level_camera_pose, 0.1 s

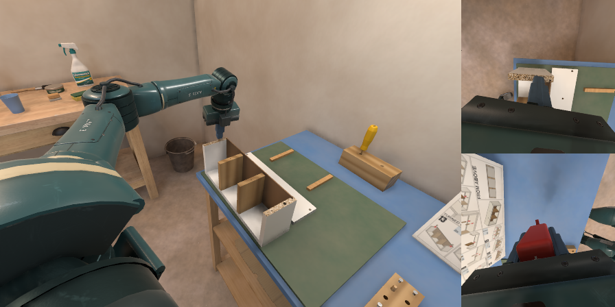R 514 341 27, 0 100 1, -68 1 -73, 42. L -40 383 642, -10 97 23, 92 1 38, 0. Base. Head 43 36. Camera 1355, 0 59 81, 100 0 0
R629585257500600501432501427042 L490596411490597523592501538000 B500500500 E500500

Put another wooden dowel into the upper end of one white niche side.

R629585257500600501432500427032 L490604411489597521592502538000
